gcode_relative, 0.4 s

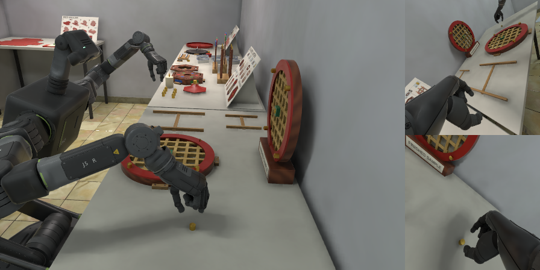R 635 -407 65, 5 0 -100, 100 0 5, 20, tips 15 23 124, 15 71 126, 7 44 73, -10 40 66, -21 39 59. L 401 473 155, 14 -10 -99, -75 64 -17, 27, tips 15 -18 124, 15 -76 125, 6 -44 74, -10 -40 66, -22 -39 60. Base. Camera 668 -1014 547, -2 91 -42, 100 4 4

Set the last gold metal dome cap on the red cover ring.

T1 G91 G1 X0.7 Y-2.0 Z-12.1 A0.0 B0.0 C0.0 S19.6
T1 M100 (middle) 0.0 -0.1 1.4
T2 G91 G1 X0.0 Y0.3 Z-0.2 A0.0 B0.0 C0.0 S26.6
